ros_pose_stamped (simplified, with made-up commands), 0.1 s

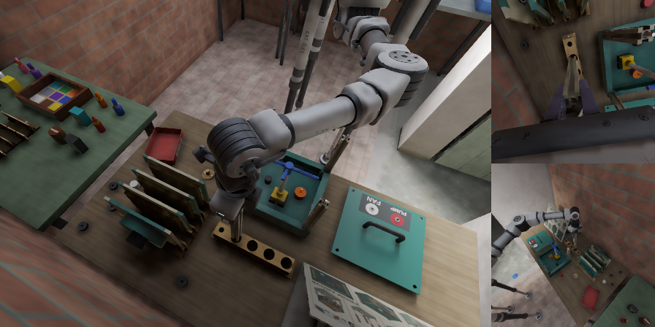R 886 -59 261, 0 0 -100, -100 -1 0, 22. Base. Camera 1059 35 748, -50 -22 -84, -45 89 3
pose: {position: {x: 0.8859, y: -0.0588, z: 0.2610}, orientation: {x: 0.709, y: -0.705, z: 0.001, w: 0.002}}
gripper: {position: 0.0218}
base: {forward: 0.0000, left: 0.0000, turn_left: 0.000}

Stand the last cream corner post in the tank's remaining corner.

pose: {position: {x: 0.8856, y: -0.0598, z: 0.3170}, orientation: {x: 0.709, y: -0.705, z: 0.001, w: 0.001}}
gripper: {position: 0.0118}
base: {forward: 0.0001, left: 0.0001, turn_left: 0.000}
